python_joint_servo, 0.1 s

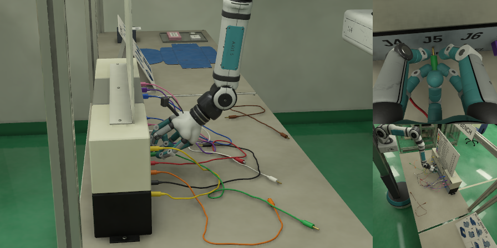R joints 30 78 95 152 41 -31, 634 -236 70, 74 -7 -67, -59 -54 -60, 23, tips 0 -24 146, 23 -8 147, 5 11 144, 13 -17 93, -14 -1 144. Torso joints 970. Base. Camera 733 1273 716, -11 -93 -35, -99 12 0
arm.servo_j([0.516, 1.355, 1.656, 2.655, 0.721, -0.548])
arm.gripper.move(0.023)
arm.move_thumb(0.000, -0.024, 0.146)
arm.move_index(0.023, -0.008, 0.147)
arm.move_middle(0.005, 0.011, 0.144)
arm.move_ring(0.013, -0.017, 0.093)
arm.move_little(-0.014, -0.001, 0.144)
torso.move(0.970)
base.move(0.000, 0.000, 0.000)

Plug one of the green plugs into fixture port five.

arm.servo_j([0.510, 1.358, 1.642, 2.661, 0.711, -0.543])
arm.gripper.move(0.008)
arm.move_thumb(0.000, -0.025, 0.146)
arm.move_middle(-0.005, 0.002, 0.137)
arm.move_ring(0.013, -0.017, 0.094)
arm.move_little(-0.002, 0.005, 0.136)
